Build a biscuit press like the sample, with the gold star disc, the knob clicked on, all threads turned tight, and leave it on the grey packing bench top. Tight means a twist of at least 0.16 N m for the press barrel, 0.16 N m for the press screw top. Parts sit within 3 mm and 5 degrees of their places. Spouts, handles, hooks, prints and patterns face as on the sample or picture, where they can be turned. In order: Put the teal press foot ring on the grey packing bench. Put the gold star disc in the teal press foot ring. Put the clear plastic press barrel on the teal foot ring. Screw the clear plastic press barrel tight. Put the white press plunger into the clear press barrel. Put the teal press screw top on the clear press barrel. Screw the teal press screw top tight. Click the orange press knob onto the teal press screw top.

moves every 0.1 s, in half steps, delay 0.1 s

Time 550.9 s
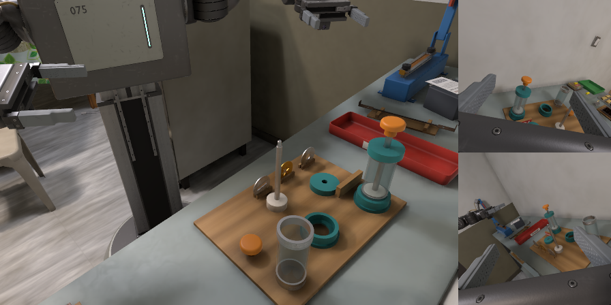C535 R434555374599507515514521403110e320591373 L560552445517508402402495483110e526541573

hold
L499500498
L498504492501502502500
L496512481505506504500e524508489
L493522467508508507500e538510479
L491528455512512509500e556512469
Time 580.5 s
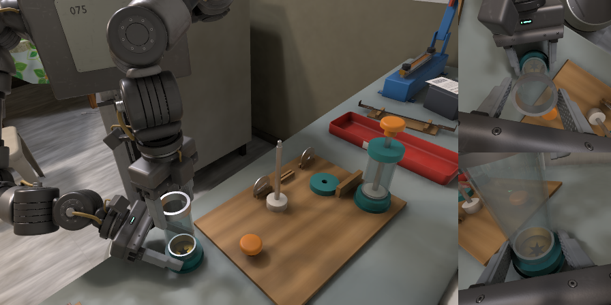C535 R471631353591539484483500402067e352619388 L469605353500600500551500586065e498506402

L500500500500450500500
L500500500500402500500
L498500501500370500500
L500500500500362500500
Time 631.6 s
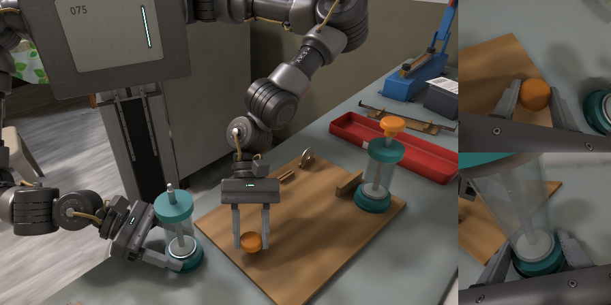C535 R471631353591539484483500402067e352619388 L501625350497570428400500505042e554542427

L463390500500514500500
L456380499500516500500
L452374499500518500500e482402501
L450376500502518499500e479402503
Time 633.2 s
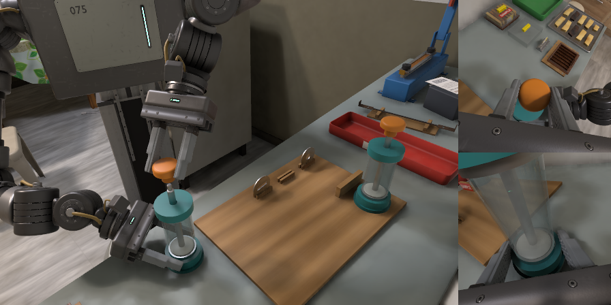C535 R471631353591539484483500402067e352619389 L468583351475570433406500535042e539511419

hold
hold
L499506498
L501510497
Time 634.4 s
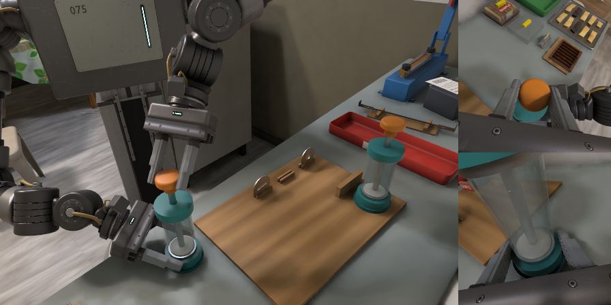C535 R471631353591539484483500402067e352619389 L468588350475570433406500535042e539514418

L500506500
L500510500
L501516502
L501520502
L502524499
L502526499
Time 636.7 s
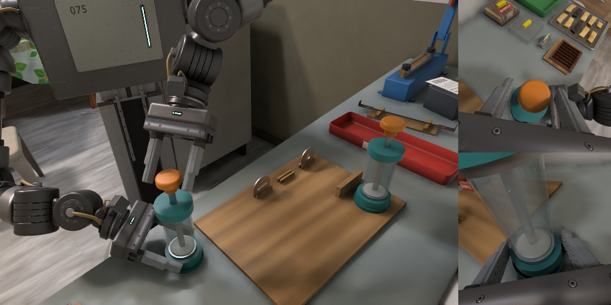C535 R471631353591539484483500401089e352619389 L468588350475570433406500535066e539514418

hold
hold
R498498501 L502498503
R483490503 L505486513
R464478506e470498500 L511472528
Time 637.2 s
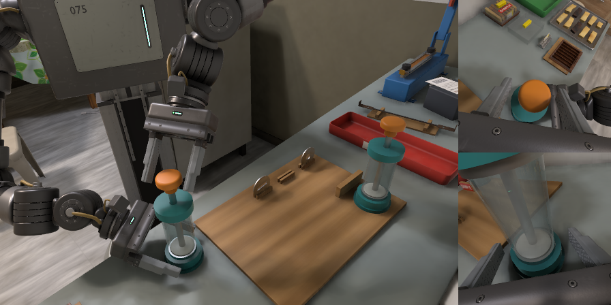C535 R470630353591539484483500402096e351619388 L468587351475570433406500534066e539514419

R443466509500500504500e453490494 L522458543
R430460514501500511500 L534450549
R424458515503500521500 L551452547
R424462512505500529500 L564460540e553476574
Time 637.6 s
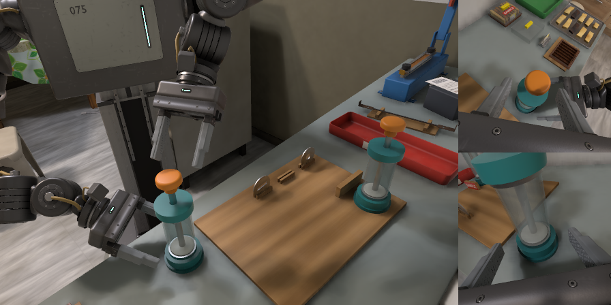C535 R456622355587547484482500402096e342615385 L476578360475569432406500534066e546508428

R434468509506500531500 L563470531
R445476508505500529500 L555476524
R459482505503500521500 L538482518
R470488503502500515500 L525486511
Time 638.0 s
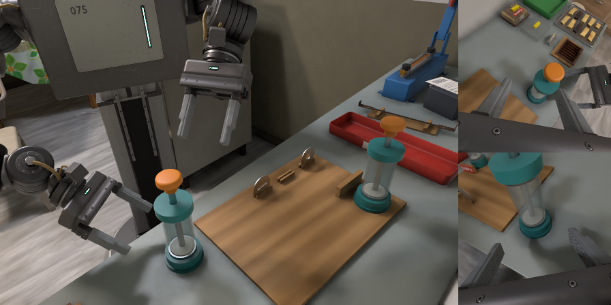C535 R447618357579560485482499402096e338603375 L485574364475570433406500535066e554506439

R485494502502498508500 L513494507
R494498501
hold
hold
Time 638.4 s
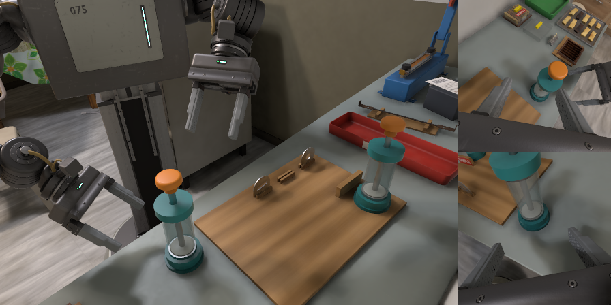C535 R445618357577563486483500401096e338601373 L486573365475570433406500535066e555506441

hold
hold
hold
hold
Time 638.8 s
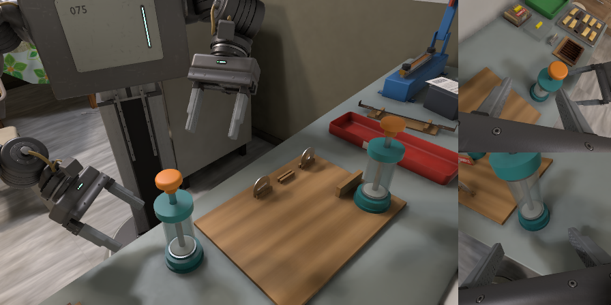C535 R445618357577563486483500401096e338601373 L486573365475570433406500535066e555506441

hold
hold
hold
hold
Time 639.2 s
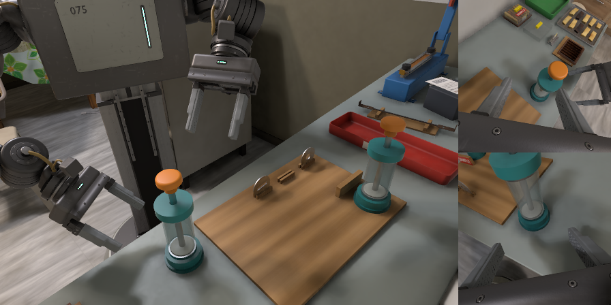C535 R445618357577563487483500401096e338601373 L486573365475570433406500535066e555506441

done
